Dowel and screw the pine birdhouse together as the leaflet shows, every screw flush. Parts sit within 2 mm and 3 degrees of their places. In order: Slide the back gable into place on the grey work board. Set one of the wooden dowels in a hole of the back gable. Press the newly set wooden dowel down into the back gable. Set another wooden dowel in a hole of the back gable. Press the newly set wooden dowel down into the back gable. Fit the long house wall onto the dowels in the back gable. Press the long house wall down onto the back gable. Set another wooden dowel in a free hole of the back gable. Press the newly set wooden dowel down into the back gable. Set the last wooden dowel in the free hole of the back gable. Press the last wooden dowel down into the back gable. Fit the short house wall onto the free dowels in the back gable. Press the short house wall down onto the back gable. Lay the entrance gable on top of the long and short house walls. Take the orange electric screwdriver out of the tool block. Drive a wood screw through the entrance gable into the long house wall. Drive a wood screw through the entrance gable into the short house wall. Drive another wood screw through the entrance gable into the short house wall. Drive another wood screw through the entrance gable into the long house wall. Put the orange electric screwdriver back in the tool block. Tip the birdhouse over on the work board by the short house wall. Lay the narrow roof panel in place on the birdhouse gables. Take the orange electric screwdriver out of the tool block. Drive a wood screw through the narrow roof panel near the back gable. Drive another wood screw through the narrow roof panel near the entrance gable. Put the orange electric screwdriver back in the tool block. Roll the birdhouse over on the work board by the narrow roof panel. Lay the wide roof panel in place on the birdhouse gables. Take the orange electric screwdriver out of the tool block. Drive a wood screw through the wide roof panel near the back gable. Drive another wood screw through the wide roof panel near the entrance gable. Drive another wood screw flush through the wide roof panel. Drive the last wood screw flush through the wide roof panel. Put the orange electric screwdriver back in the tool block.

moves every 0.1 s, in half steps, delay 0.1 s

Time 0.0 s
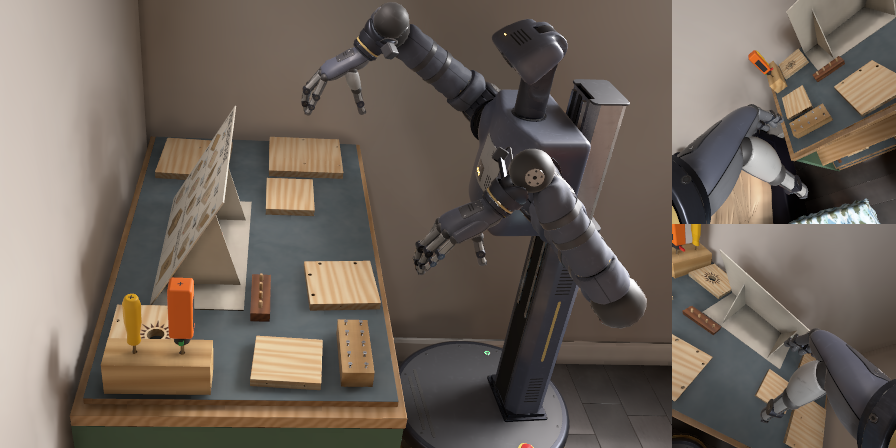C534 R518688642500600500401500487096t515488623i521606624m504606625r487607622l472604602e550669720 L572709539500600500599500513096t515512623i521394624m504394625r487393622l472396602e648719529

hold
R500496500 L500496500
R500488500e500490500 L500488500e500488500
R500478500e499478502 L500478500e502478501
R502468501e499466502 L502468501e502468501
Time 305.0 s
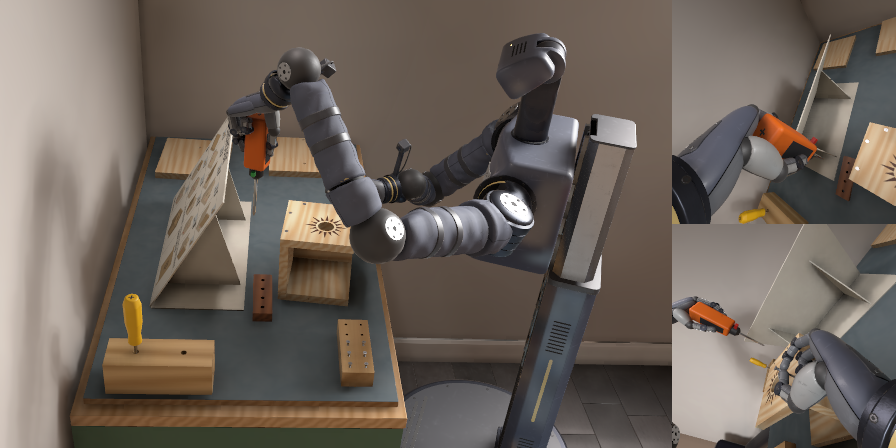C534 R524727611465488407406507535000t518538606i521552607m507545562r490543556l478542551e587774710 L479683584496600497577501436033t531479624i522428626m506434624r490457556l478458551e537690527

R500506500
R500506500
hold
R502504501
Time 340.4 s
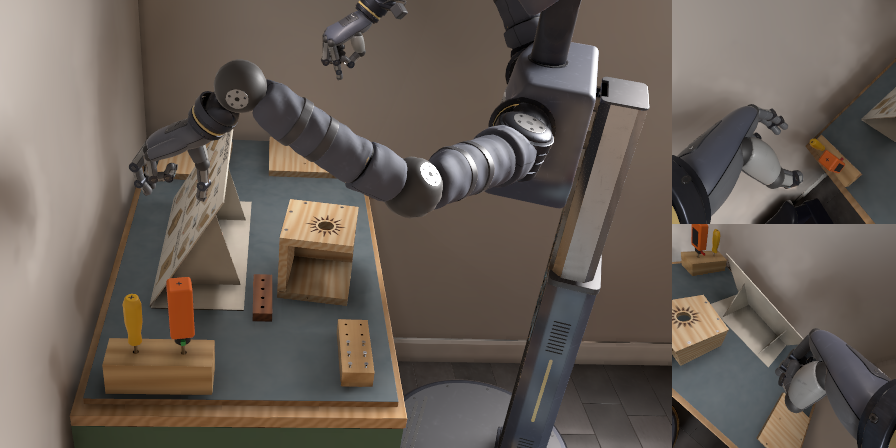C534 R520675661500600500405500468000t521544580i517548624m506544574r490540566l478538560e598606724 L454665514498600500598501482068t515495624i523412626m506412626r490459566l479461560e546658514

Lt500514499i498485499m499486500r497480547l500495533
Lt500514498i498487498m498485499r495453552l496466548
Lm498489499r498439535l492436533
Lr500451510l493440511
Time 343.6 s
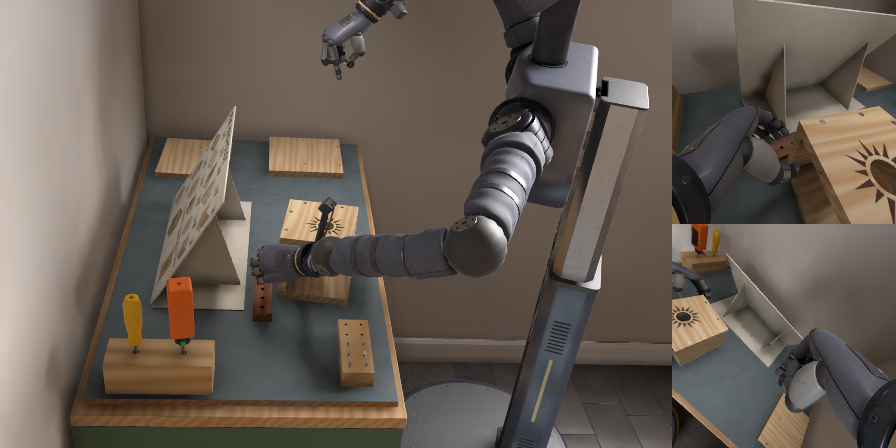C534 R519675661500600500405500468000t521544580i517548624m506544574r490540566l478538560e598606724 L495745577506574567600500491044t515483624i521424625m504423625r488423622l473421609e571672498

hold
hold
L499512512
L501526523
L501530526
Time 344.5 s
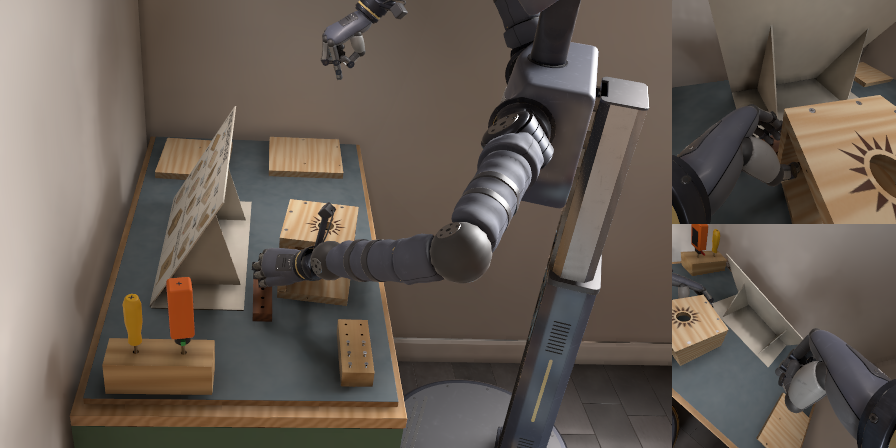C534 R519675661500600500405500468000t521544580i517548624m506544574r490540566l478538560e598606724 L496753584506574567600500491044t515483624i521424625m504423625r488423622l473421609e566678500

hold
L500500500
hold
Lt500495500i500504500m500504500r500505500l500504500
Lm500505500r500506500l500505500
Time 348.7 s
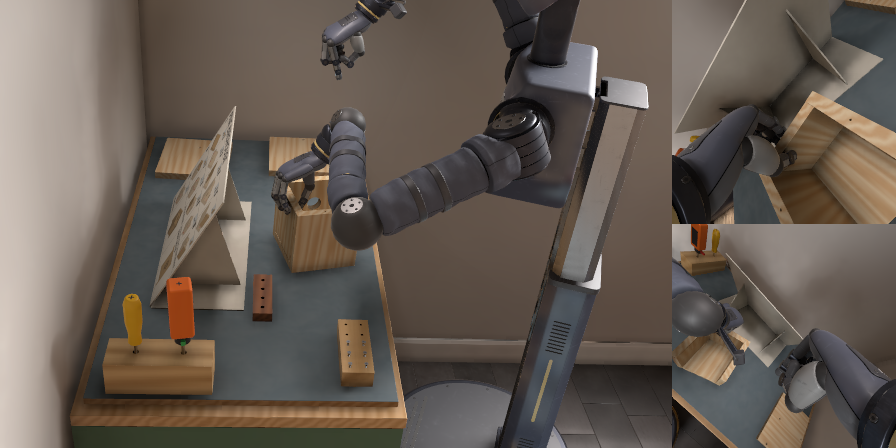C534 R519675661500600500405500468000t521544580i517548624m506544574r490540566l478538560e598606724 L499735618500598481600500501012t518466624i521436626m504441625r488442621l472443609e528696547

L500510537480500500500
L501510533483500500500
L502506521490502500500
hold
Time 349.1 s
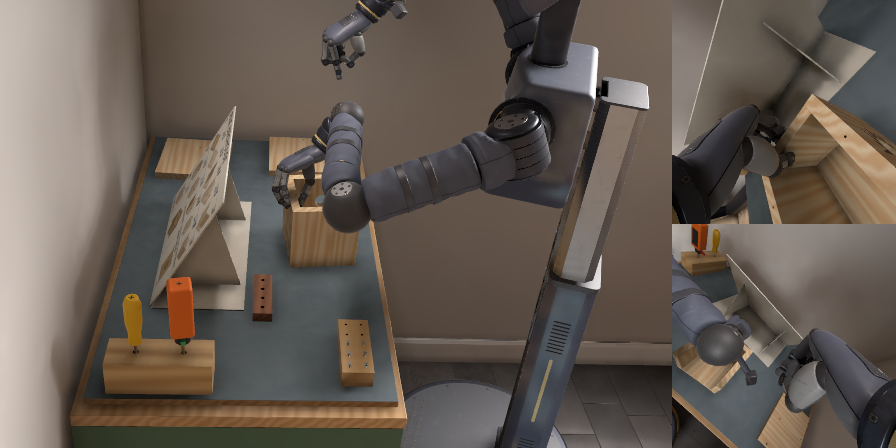C534 R519675661500600500405500468000t521544580i517548624m506544574r490540566l478538560e598606724 L499737625500594467600501502012t514466624i521438626m504440626r488441621l472443609e525697560

Li499514495m500507497
L502504501501500498500
L502504501501502498500t502477491i499516494m500508496r500503499
L501504506501514498500t504469486i500520492m500511495
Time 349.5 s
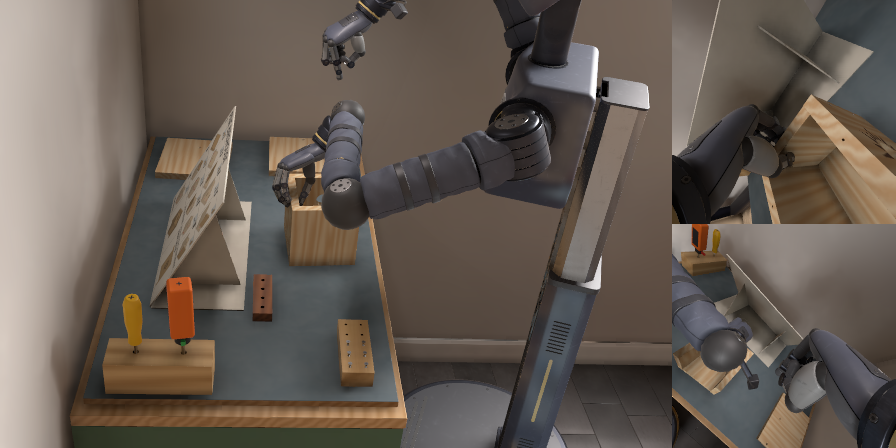C534 R519675661500600500405500468000t521544580i517548624m506544574r490540566l478538560e598606724 L499737626500594466600501501012t514467624i520438625m504440626r488441621l472443609e524697562

L499504512500526500500t504468486r500504499
L498504516500534500500t504468485i499521491m501511495l501501500
L500506517500540497500e499486477
L502506518500542497500i499522491e500486476
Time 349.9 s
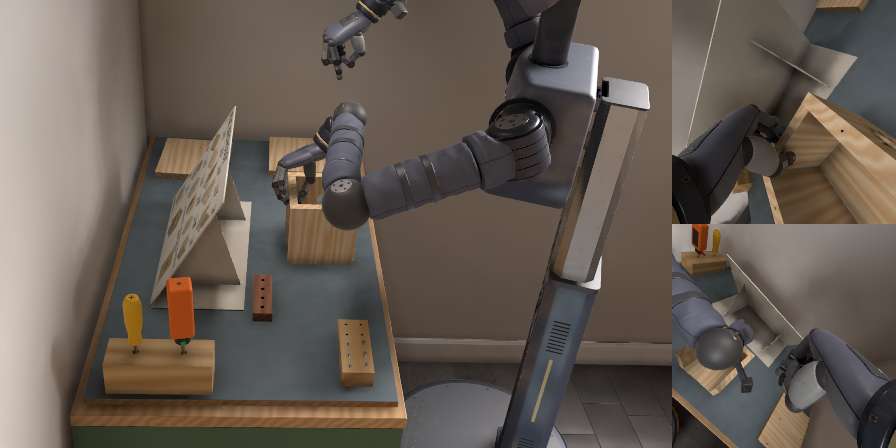C534 R520675661500600500405500468000t521544580i517548624m506544574r490540566l478538560e598606724 L498737628494594466599501485011t516466624i521438626m504441625r487443621l472443609e524696559

L502504518500540500500e503492475
L504504518500540500500e504492474
L505506516501542498500t498470486i498524490r500501500e506492472
R500500500 L508508516501542498500e506494467
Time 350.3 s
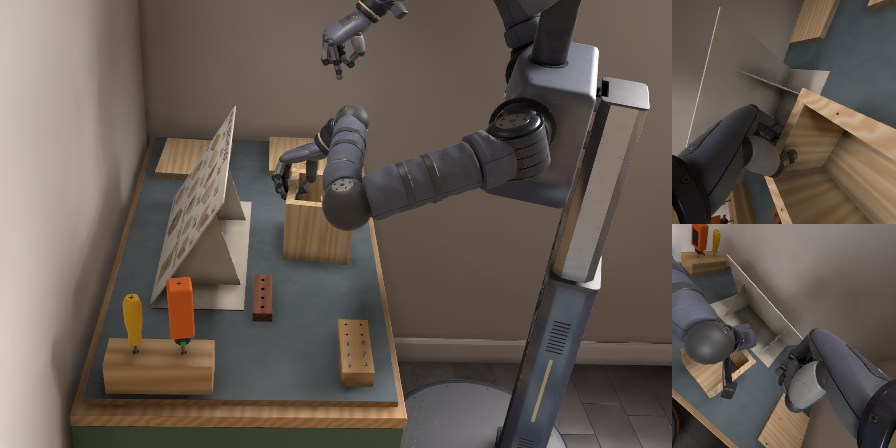C534 R520675661500600500405500468000t521544580i517548624m506544574r490540566l478538560e598606724 L498737632484594469590501457011t520465624i523436626m505442625r488444620l473444609e525693555

L511508513501542498500t496470486m500508496e507494470
L512508511501542498500e508492469
L512508511500542497500t494471487r500501500
L515508511500542497500
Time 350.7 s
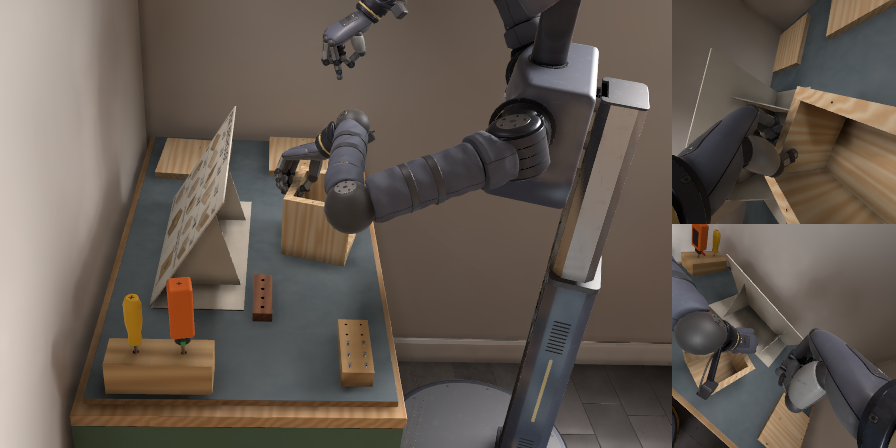C534 R520675661500600500405500468000t521544580i517548624m506544574r490540566l478538560e598606724 L499737635476594475573501432011t521464623i522435626m504442625r487445620l473444609e525691549

L516508509501542498500
L517508507501542498500
L518508506500544497500t492471487i498526489r500501500
L518508503500542497500
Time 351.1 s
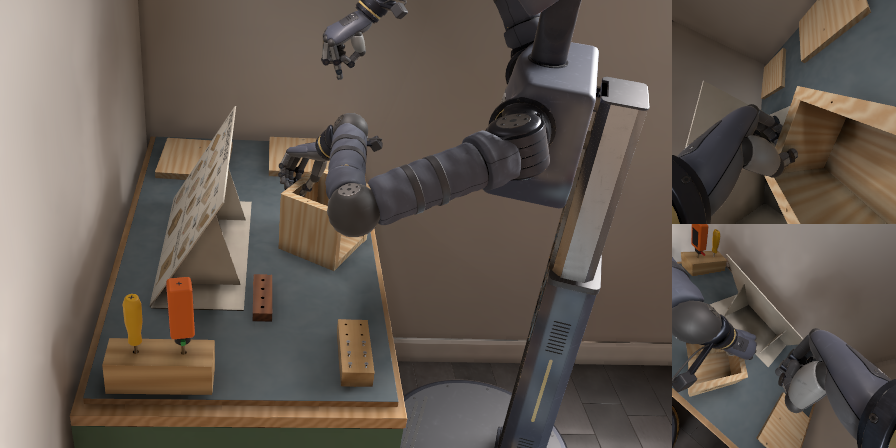C534 R520675661500600500405500468000t521544580i517548624m506544574r490540566l478538560e598606724 L501737638470594483550501414011t521464623i522435626m504442625r488446620l473444609e527689544

L516506502501542498500
L516506499501542498500t493472487i502528488r501501500
L514506498500542500500e506480477
L511506498500542500500t491474488i503528489m501509496r500501500e505478479
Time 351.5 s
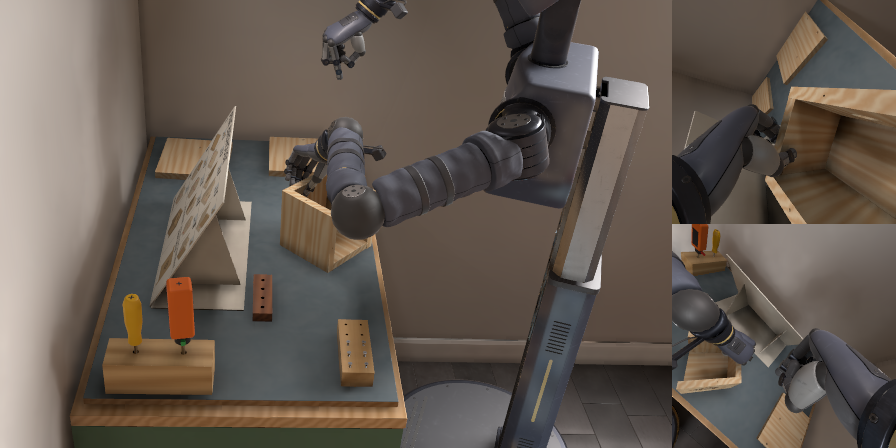C534 R520675661500600500405500468000t521544580i517548624m506544574r490540566l478538560e598606724 L504737639466594492522500402010t520463623i517434626m504441625r488447620l473444609e529687539

L510506497501542498500i502526490e506482482
L510506497501538498500e505488486
L508506496501532498500t489474488r500501500e503490492
L505506496501520498500e502492494
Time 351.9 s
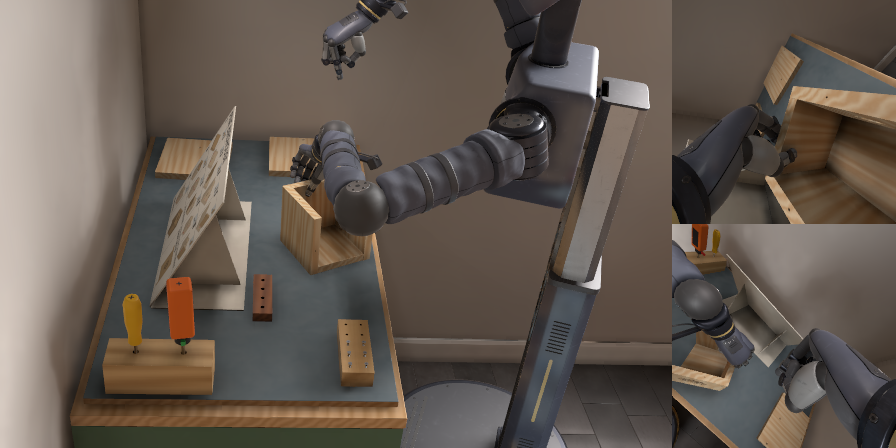C534 R520675661500600500405500468000t521544580i517548624m506544574r490540566l478538560e598606724 L506737640465594502494500400011t520464623i520434626m505441625r488448620l473444609e529683536

Lt489473487i499528488r500502499
hold
hold
L500498500500500500500t490473487i505528488r501503499
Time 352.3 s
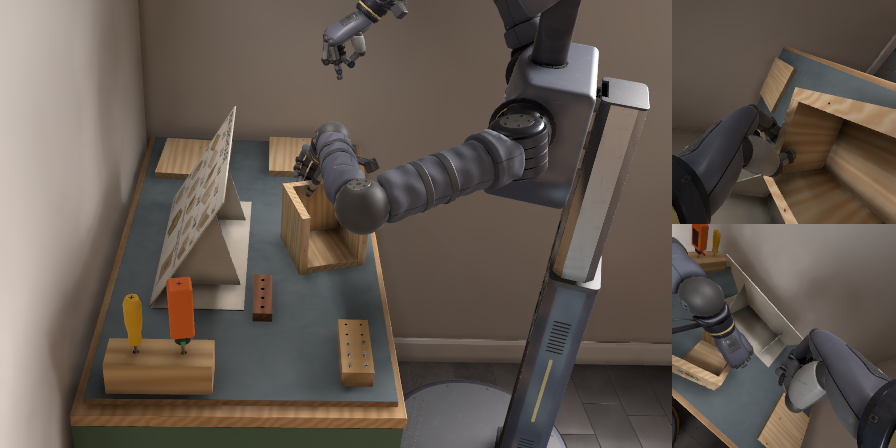C534 R520675661500600500405500468000t521544580i517548624m506544574r490540566l478538560e598606724 L507737640466594506486501401011t517464623i515436625m504441625r487447620l473444609e529682536

hold
hold
hold
hold
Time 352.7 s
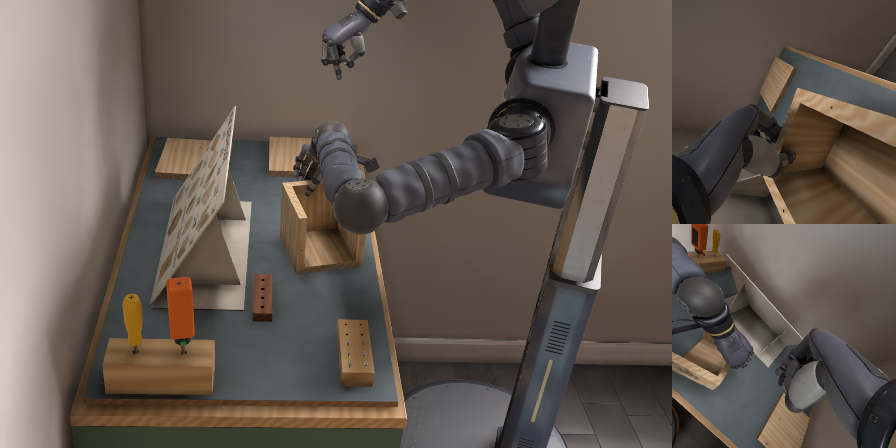C534 R519675661500600500405500468000t521544580i517548624m506544574r490540566l478538560e598606724 L507737640466594505486500401011t517465624i517436626m504441625r488447621l473444609e529682536

L500498500500500500500
L500498500
hold
hold
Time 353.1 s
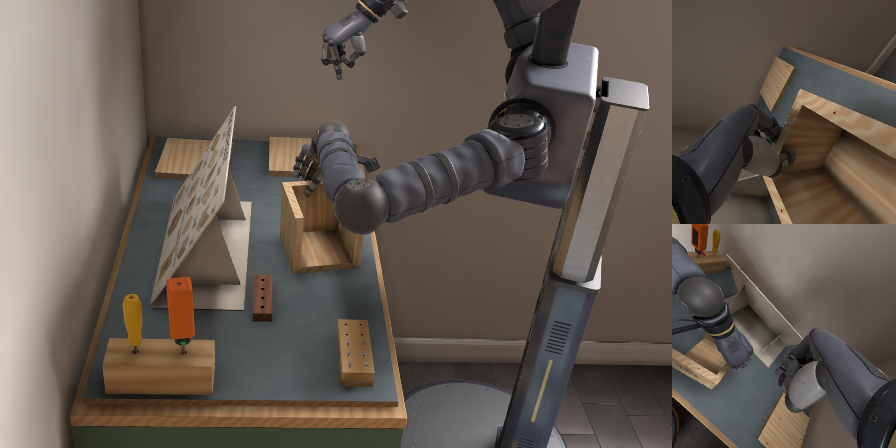C534 R519675661500600500405500468000t521544580i517548624m506544574r490540566l478538560e598606724 L507737640466594505487500401011t516466624i518437625m504441625r488446621l473444609e529682536

Lt494478491i502522491m500507497
Lt497492498i501507498m500502499r500501500
Lt500501500i500499500m500499500r500499500l500499500
Lt500502500i500498500m500498500r500498500l500497500
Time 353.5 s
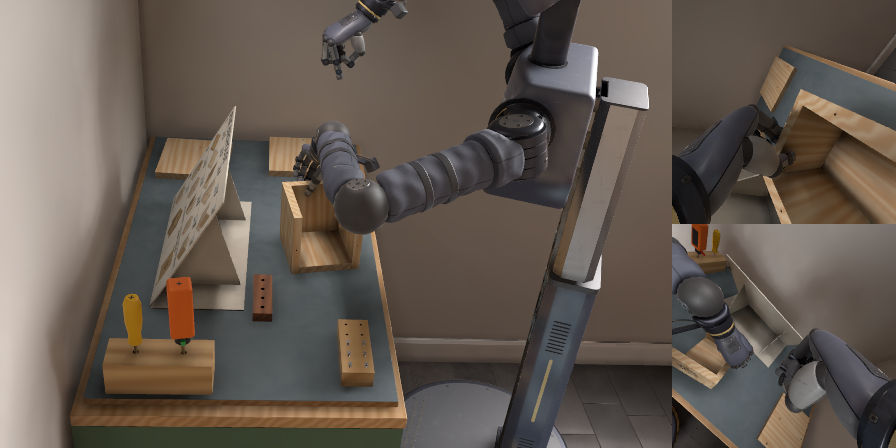C534 R519675661500600500405500468000t521544580i517548624m506544574r490540566l478538560e598606724 L507737640466594505487500401012t516466624i518437626m504441625r488446621l473444609e529682536

Lt499503500i499497500m500497500r500496500l500496500
Lt499503500i499496500m500496500r500496500l500495500
Lt499512500i501488500m500488500r500486500l500484500
Lt499515500i501487500m500485500r500482500l499484501
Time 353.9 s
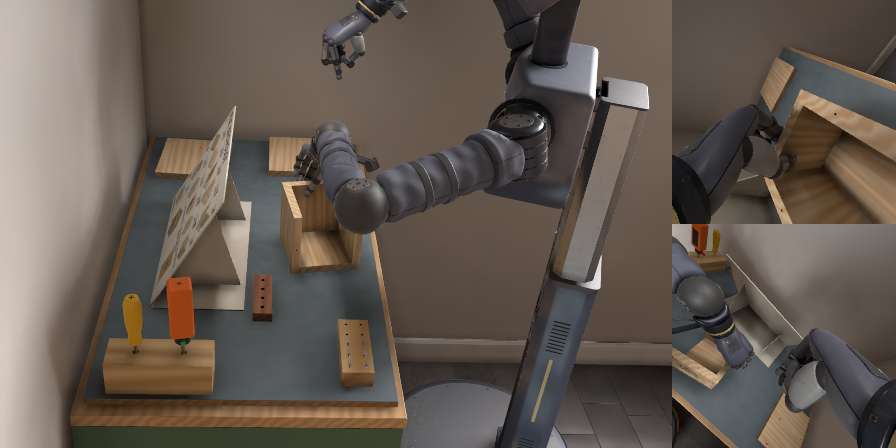C534 R519675661500600500405500468000t521544580i517548624m506544574r490540566l478538560e598606724 L507736640466594505486500401019t516470624i517433626m504437625r488443621l473440609e529681536

L500502500t499512500i501491500r500486500l500486500
Li503497500r500489500l500491499
hold
hold
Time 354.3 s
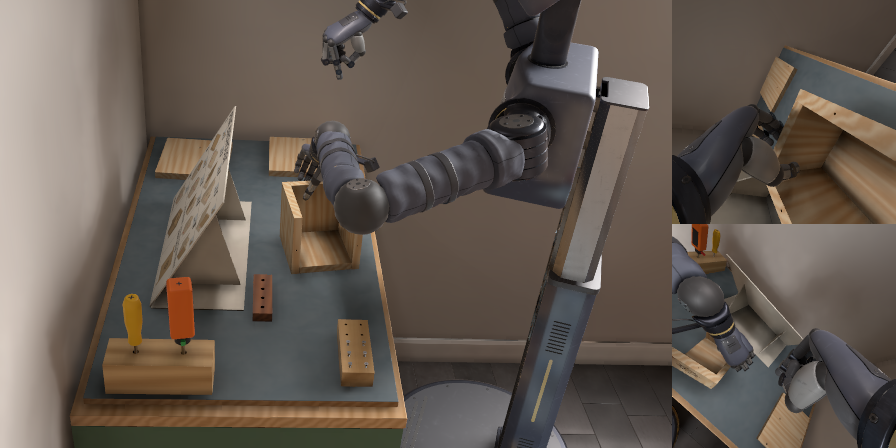C534 R519675661500600500405500468000t521544580i517548624m506544574r490540566l478538560e598606724 L507737640466594505486500401046t515483624i519422626m504423626r488425621l472423610e529682536

Ll500499500
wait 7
L503498500
L506488499500502500500
L508476496
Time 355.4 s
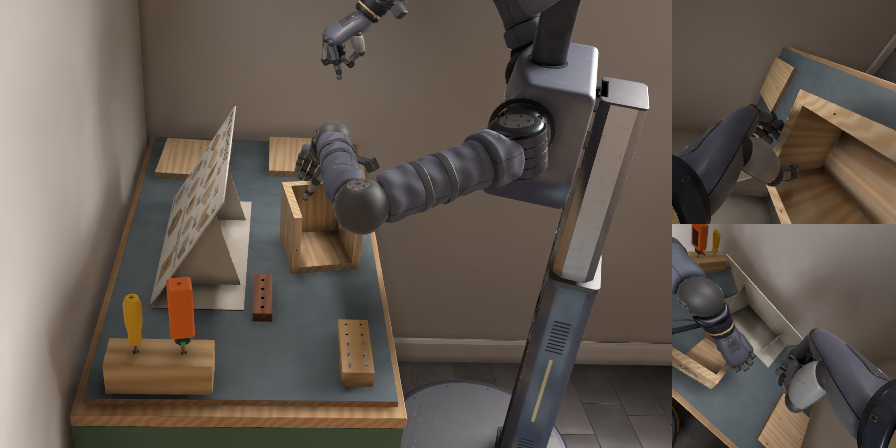C534 R519675661500600500405500468000t521544580i517548624m506544574r490540566l478538560e598606724 L507737640466594505486500401046t515484624i521422626m504423626r488422621l472420609e529682536

L514464495498502499500
L518458496
L516458499
L513466499
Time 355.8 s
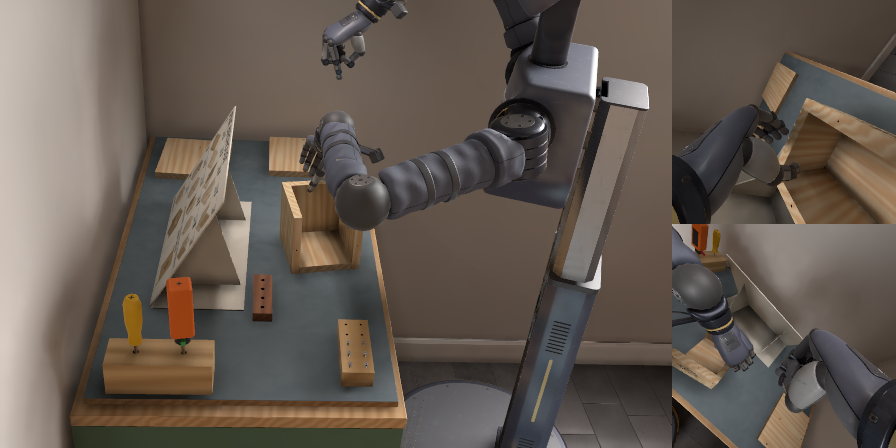C534 R519675661500600500405500468000t521544580i517548624m506544574r490540566l478538560e598606724 L510729639466594505485500401046t515484624i521422626m504423626r488422621l472420609e529678534

L506482499
hold
hold
L500500500
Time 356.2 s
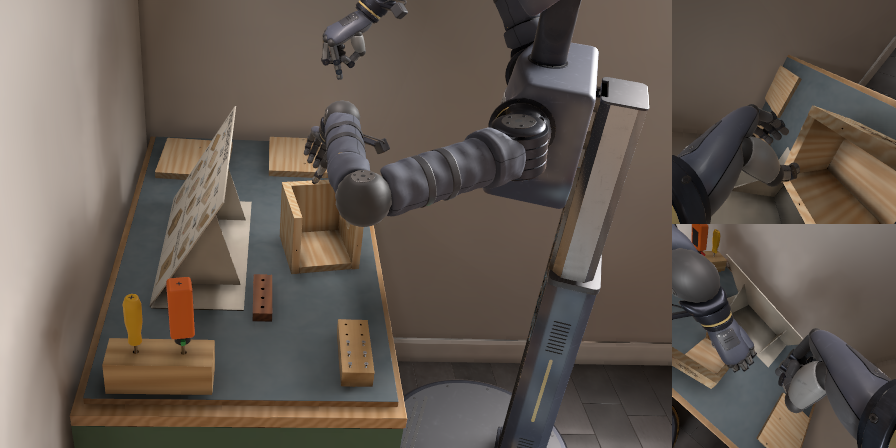C534 R520675661500600500405500468000t521544580i517548624m506544574r490540566l478538560e598606724 L512725639466594505485500401046t515484624i521422626m504423625r488422621l472420609e529676534

hold
B500500506
B500500517
B500500529
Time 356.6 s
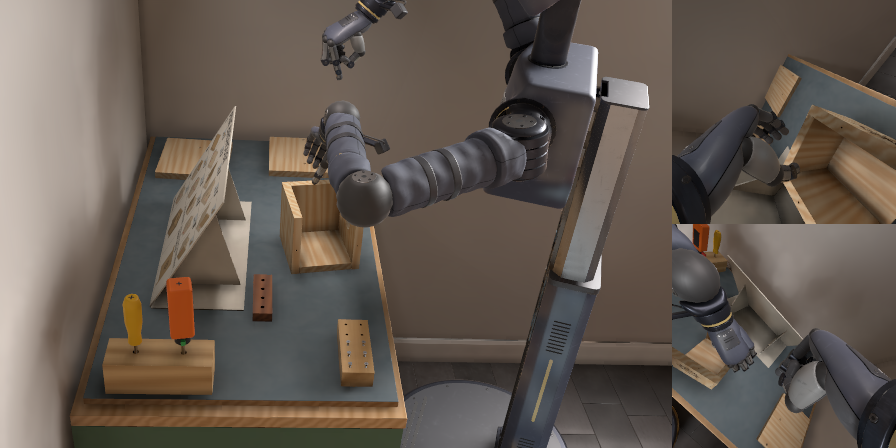C534 R519675660500600500406500467000t521544580i517548624m506544574r490540566l478538560e597606724 L512725638466594504486500401046t515484624i521422626m504423626r488422621l472420609e530676533

R499500494 L499500494 B500500540
B500500550
B500500559
B500500565
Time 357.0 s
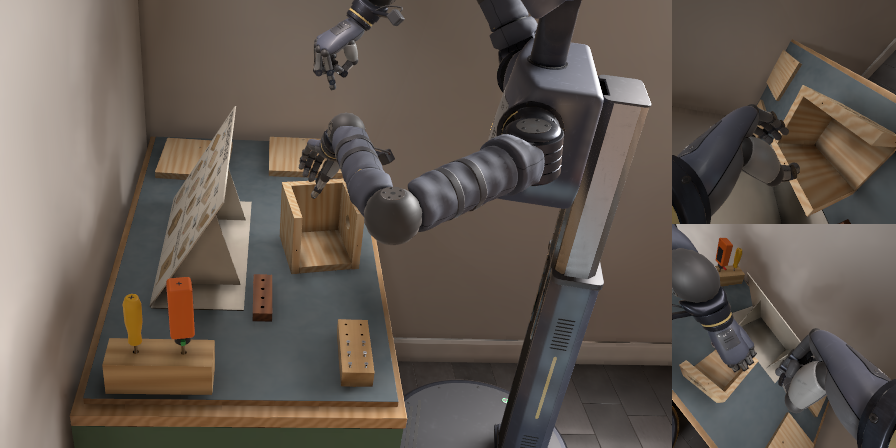C534 R515675641500600500412500453000t521544580i517548624m506544574r490540566l478538560e581606717 L511725618466594499502500400046t515484624i521422626m504423625r488422621l472420609e546676517

R501500498 B500500570
L501500498 B500500574
B500500576
B500500576
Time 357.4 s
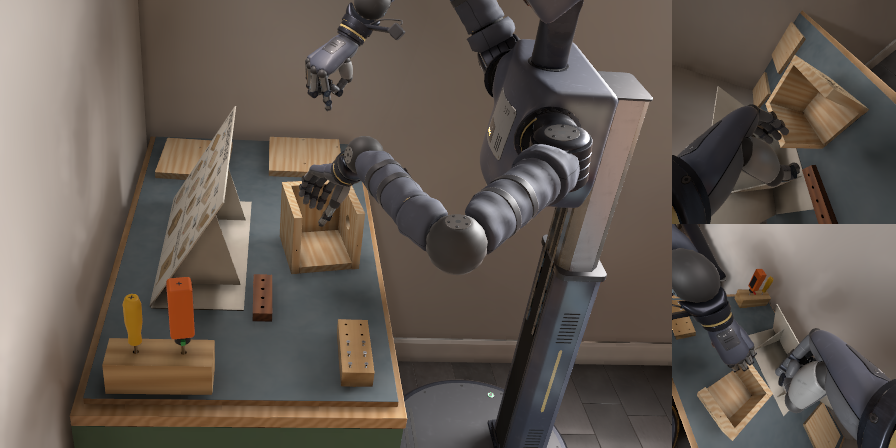C534 R514675617500600500423500437000t521544580i517548624m506544574r490540566l478538560e566606706 L514725594467594493521500402046t515484624i521422626m504423626r488422621l472420609e565676504

B500500574
B500500570
B500500564
B500500556
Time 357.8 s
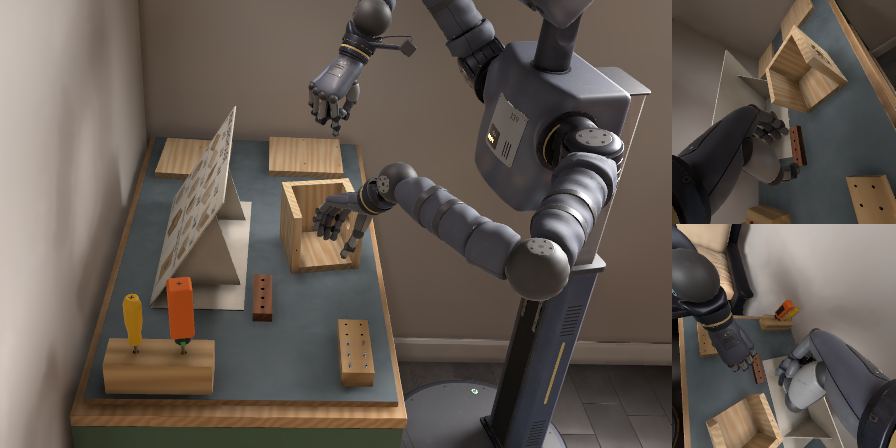C534 R518675591500600500439500421000t521544580i517548624m506544574r490540566l478538560e549606689 L524725568469594486542500409046t515484624i521422626m504423625r488422621l472420609e594676492

B500500547
B500500538
R498500503 L499498504 B500500527
B500500515
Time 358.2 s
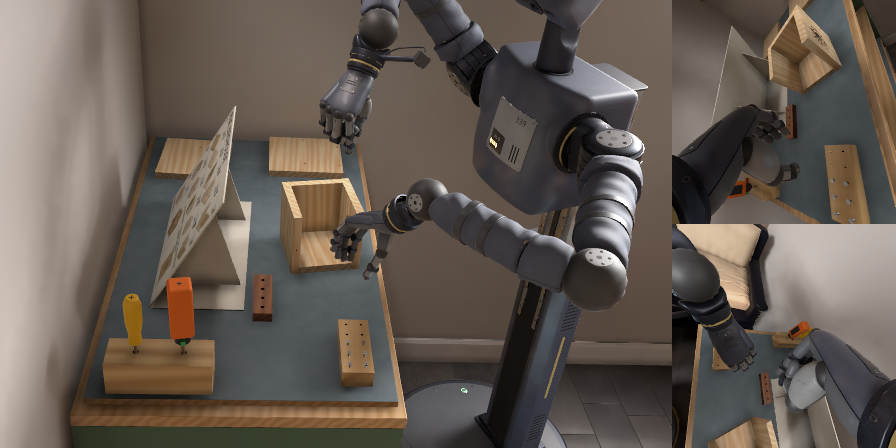C534 R524675575500600500450500413000t521544580i517548624m506544574r490540566l478538560e540606675 L533725553472594481554500416046t515484624i521422626m504423625r488422621l472420609e615676487

R498500506 L498500503
L498500503
hold
hold
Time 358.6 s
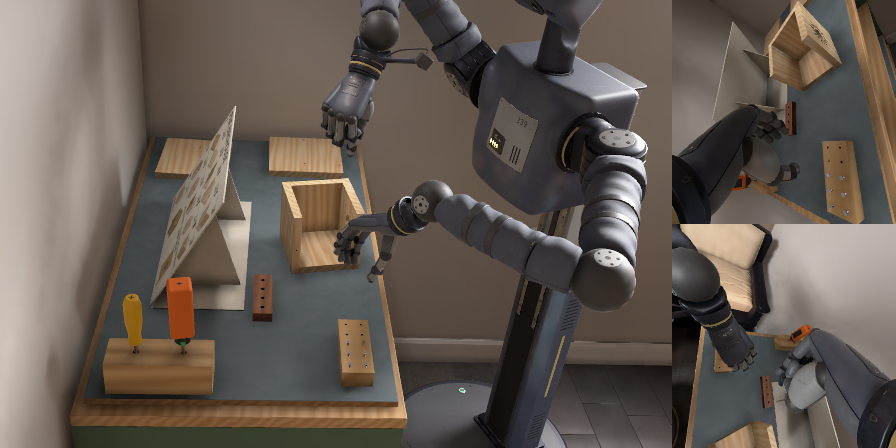C534 R524675574500600500452500412000t521544580i517548624m506544574r490540566l478538560e539606673 L534725552472594481556500417046t515484624i521422626m504423626r488422621l472420609e618676487

hold
hold
R500506500e500506500 L500506500e500506500
R499520502e500520500 L499520502e500520500
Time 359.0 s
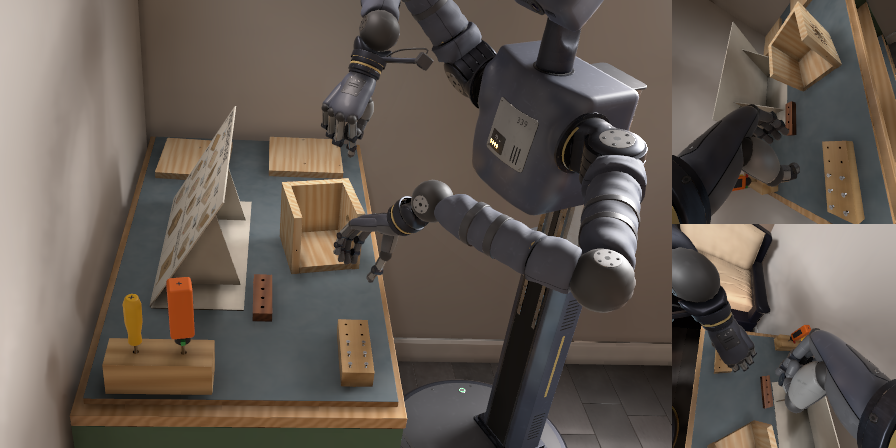C534 R524675574500600500452500412000t521544580i517548624m506544574r490540566l478538560e539606674 L534725552472594481556500417046t515484624i521422626m504423625r488422621l472420609e618676487

R499534502e500534500 L500534500e500534500
R500546500e498542499 L500546500e500544500
R501552498e498542496 L500552500e500546500
R501546498e500540497 L500546500e500542500
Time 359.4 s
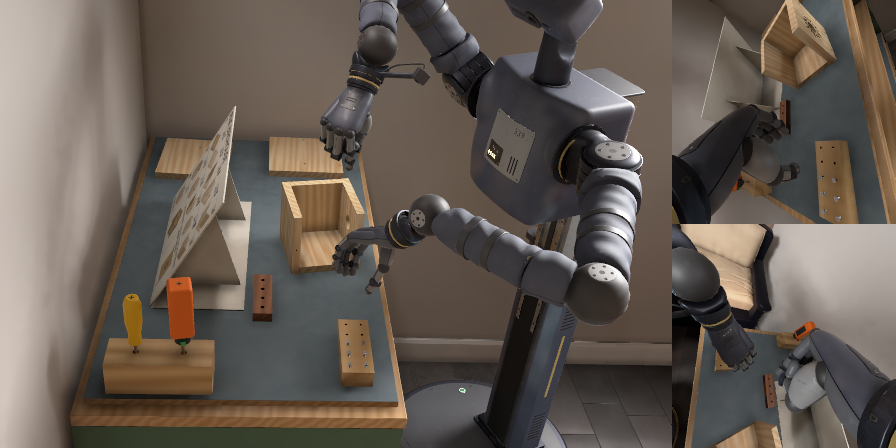C534 R524684574500600500452500412000t521544580i517548624m506544574r490540566l478538560e539613673 L534734552472594481556500417046t515484624i521422626m504423625r488422621l472420609e618683487

R500540500e500540500 L500540500e500540500
R502538501e500540500 L500538500e500540500
R502536501e500540500 L500538500e500540500
R500538500e500540500 L500538500e500540500
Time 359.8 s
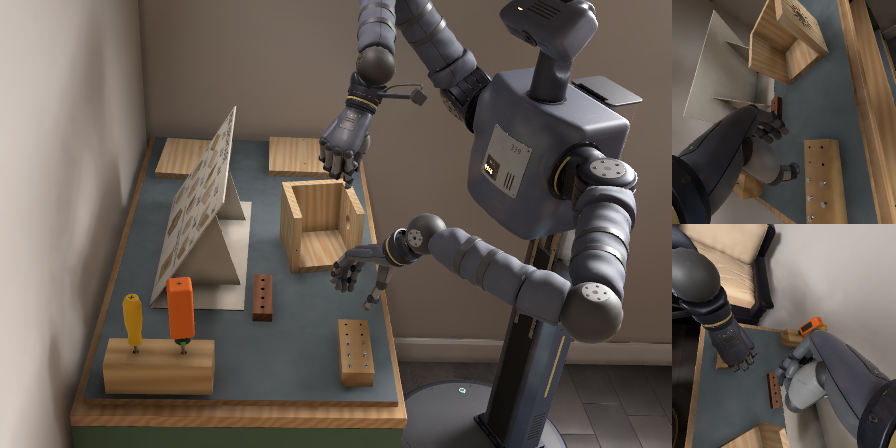C534 R525695574500600500452500413000t521544580i517548624m506544574r490540566l478538560e539624673 L534744552472594481556500417046t515484624i521422626m504423625r488422621l472420609e618695487

R498536499e502540501 L500534500e500538500
R500526500e502538504 L500524500e500532500
L500510500
L502502501
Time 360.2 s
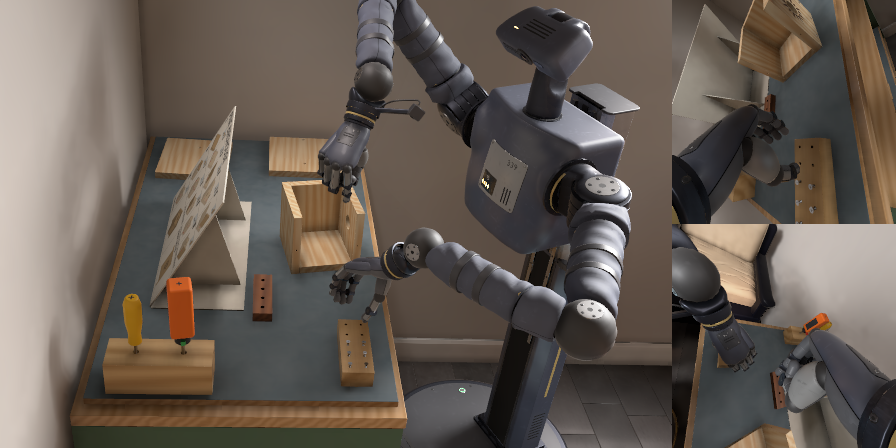C534 R524700574500600500452500412000t521544580i517548624m506544574r490540566l478538560e539631673 L534750552472594481556500417046t515484624i521422626m504423625r488422621l472420609e618701487

hold
hold
hold
Rt502510504i502508502m500494504r500495505l502497505
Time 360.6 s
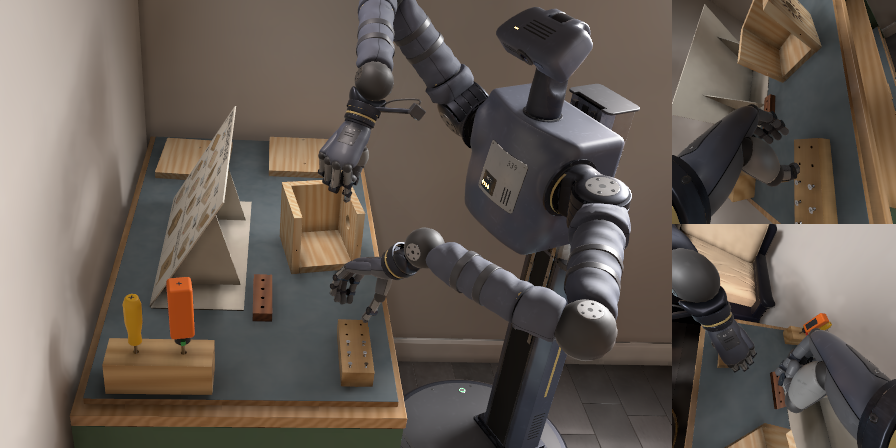C534 R524700574500600500452500412000t521544580i517548624m506544574r490540566l478538560e539631674 L534750552472594481556500417046t515484624i521422626m504423625r488422621l472420609e618701487

Rt512522508i503512503m500498509r500499510l501500509
Rt513522507i502512503m499507515r499504515l499504513
Rt511524500i501513502m499509516r498506516l497505513
Rt506526490i501513501m499511516r498508515l497507513
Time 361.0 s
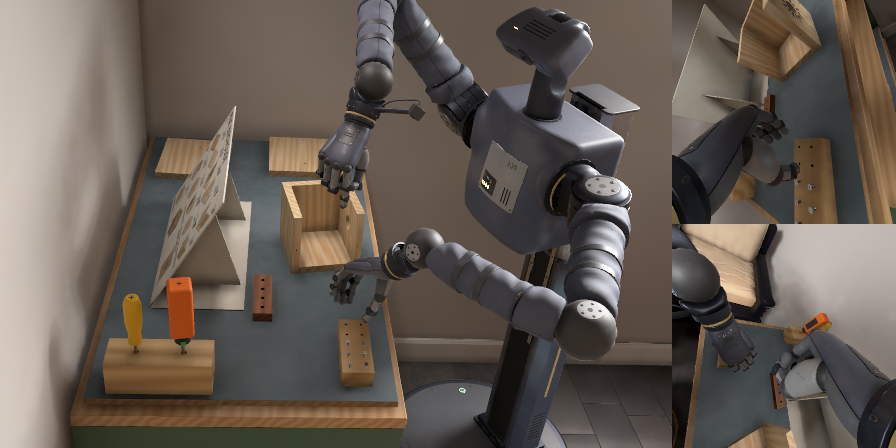C534 R524700574500600500452500412000t532560590i519562628m505545586r490540578l478539571e539631674 L534750552472594481556500417046t515484624i521422626m504423625r488422621l472420609e618701487

Rt504519492i501513501m500513514r499511515l498509512
Rt504513496i501513500m500516513r500513514l499508510
Rt503506500i501512499m500518512r500515513l500506508
Rt502503501i501512498m499518510r500517511l500503507
